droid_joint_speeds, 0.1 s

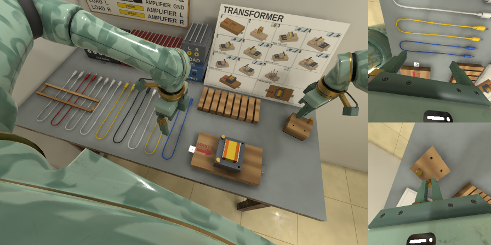R joints 86 20 -103 49 -111 84 133, 610 -207 69, 0 0 -100, -80 60 0, 12. L joints 93 46 -110 122 100 -86 14, 382 185 106, 0 0 -100, 100 1 0, 110. Torso joints 336. Base. Head 25 60. Camera 128 29 575, 46 22 -86, 43 -90 0

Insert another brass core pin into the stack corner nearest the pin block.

[0.10, 0.08, -0.01, 0.18, -0.01, 0.07, 0.05, 0.94, 0.00, 0.00, 0.00, 0.01, 0.00, 0.00, 0.01, 0.00, 0.000, 0.000, 0.000, 0.00, 0.00, 0.00]
